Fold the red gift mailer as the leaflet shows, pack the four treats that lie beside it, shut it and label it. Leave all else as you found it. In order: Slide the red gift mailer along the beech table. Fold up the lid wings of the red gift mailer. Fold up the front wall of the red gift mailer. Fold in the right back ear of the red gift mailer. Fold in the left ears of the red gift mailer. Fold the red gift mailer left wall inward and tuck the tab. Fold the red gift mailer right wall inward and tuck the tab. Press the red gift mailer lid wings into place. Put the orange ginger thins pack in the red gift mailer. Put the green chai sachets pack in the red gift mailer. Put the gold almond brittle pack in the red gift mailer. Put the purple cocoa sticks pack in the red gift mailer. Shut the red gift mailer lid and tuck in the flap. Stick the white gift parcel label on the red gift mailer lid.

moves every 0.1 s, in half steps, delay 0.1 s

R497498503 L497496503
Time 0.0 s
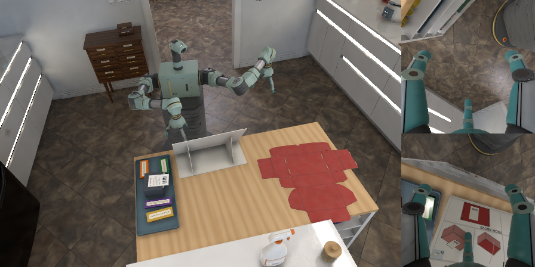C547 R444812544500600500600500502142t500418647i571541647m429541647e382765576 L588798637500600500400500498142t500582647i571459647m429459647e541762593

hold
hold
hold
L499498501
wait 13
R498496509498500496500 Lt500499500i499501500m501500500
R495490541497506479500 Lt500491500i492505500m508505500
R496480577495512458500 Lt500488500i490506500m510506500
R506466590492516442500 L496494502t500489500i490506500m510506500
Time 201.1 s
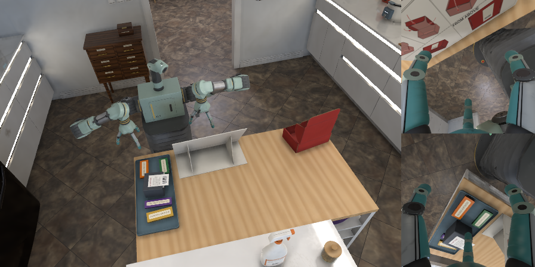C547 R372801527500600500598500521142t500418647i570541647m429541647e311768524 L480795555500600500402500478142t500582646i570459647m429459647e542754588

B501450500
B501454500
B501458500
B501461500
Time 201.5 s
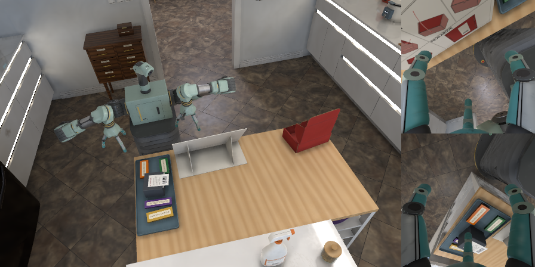C547 R352801522500600500598500521142t500418647i570541647m429541647e290768519 L460795550500600500402500478142t500582646i570459647m429459647e522754583

B501466500
B501470500
B501475500
B501479500
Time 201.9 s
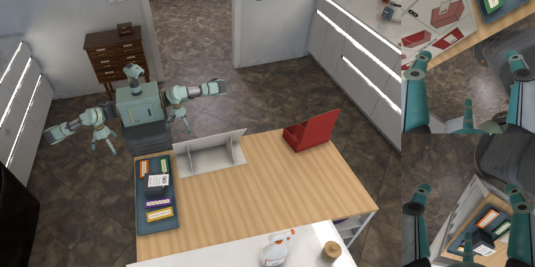C547 R339801519500600500598500521142t500418647i570541647m429541647e276768515 L447795547500600500402500478142t500582646i570459647m429459647e508754580

B500484500
B500488500
B500493500
hold
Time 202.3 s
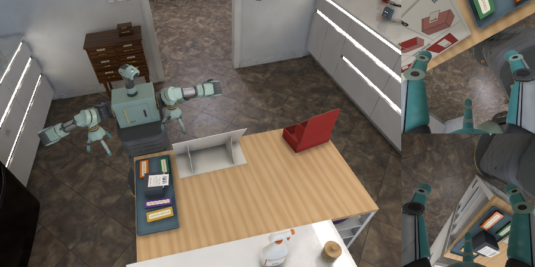C547 R333801517500600500598500521142t500418647i570541647m429541647e269768514 L441795546500600500402500478142t500582646i570459647m429459647e501754578

hold
hold
hold
hold
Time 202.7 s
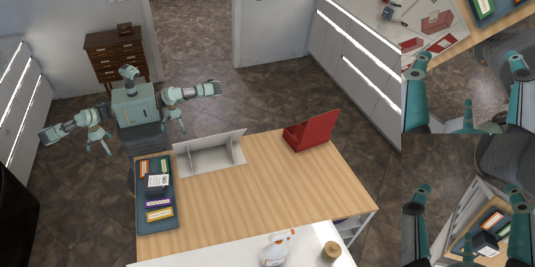C547 R333801517500600500598500521142t500418647i570541647m429541647e269768513 L441795546500600500402500478142t500582646i570459647m429459647e500754578

R530502497t500502500i499499500m501499500 Lt500498500i499501499m501500500
R562506490500502500500t500510500i492495500m509495500 Lt500489500i492505499m509505500
R588508485t500512500i490494500m510494500 Lt500488500i491506499m510506500
R598508483500504500500t500510499i491495499m509495499 Lt500489500i491506500m509505500
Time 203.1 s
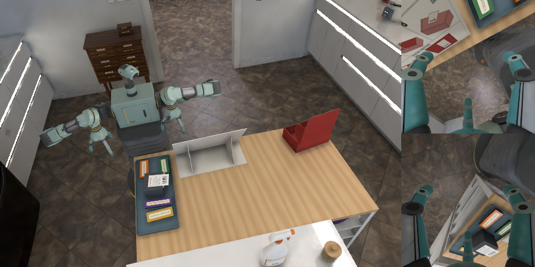C547 R339802516500600500598500521135t500424647i565538647m435538647e273768511 L441795546500600500402500478135t500575647i565462647m435462647e500754578

R598508483t500507499i491495499m509495499 Lt500493500i490506500m509505499
R597508484499504499500t500506500i491495500m509495500 Lt500495500i489506500m509505500
R594510484t500505500i490494500m510494500 L497496503t500495500i491505500m509505500
R594510484499504499500t500506500i491495500m509494500 Lt500495500i496502500m504502500
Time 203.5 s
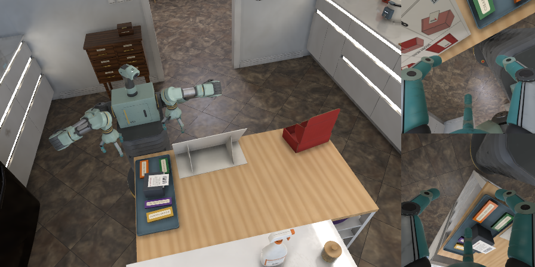C547 R355803513500600500598500519111t500435647i554531647m446531647e288768504 L441795546500600500402500478110t500565647i553470647m446469647e500754578

R595510483t500507500i496498500m504498500 Lt500493500i497501500m504502500
R595508483500504500500t500508500i497498500m504498500 Lt500501500i494503500m505503500
R595508483t500500501m502499500 Lt500491501i481511499m518511499
R595510483499504499500t500504500i487493499m513493499 Lt500497500i501500500m501500500
